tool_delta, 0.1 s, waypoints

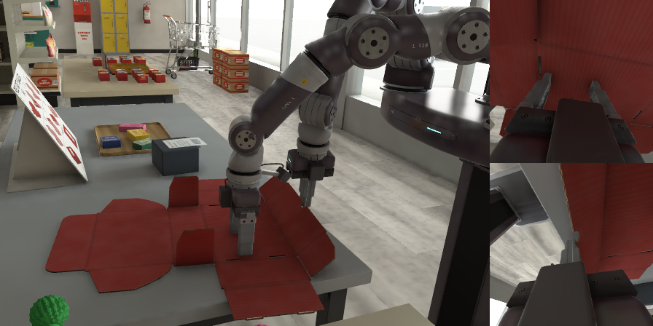R 157 422 919, -1 99 15, -98 3 -20, 0. L 10 457 797, -1 100 0, -21 0 98, 76. Base. Camera 472, 1 34 94, 100 -4 0

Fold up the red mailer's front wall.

R493520487499506500500 L498499511500500502501 B500500500
